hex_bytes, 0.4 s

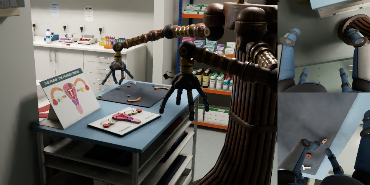R -157 708 2650, 0 100 0, -65 0 76, 21, tips 0 -20 178, 146 0 158, 0 20 179, -146 0 157. L 220 539 1536, 0 100 0, -16 0 99, 195, tips 0 110 179, 110 0 179, 0 -110 179, -110 0 179. Base. Camera 774, 0 29 96, 100 -1 0

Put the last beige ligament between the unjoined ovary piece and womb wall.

8027F982B80B7FC811E52800800800800800800800800800800800800800800800800800800000800800800800800800800800800800800800800800800
